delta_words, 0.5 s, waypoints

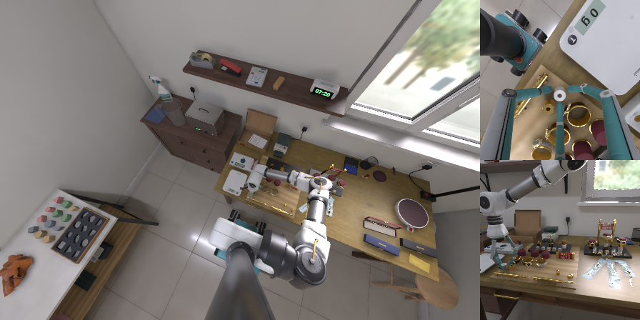R 87 1225 304, 0 100 0, 24 0 97, 37, tips 0 -25 199, 22 13 200, -21 13 199. Base. Camera 1256, 0 91 42, 100 0 0

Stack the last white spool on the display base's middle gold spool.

R down 2 tipaway 0 close 9t500504500i496497500m504498500
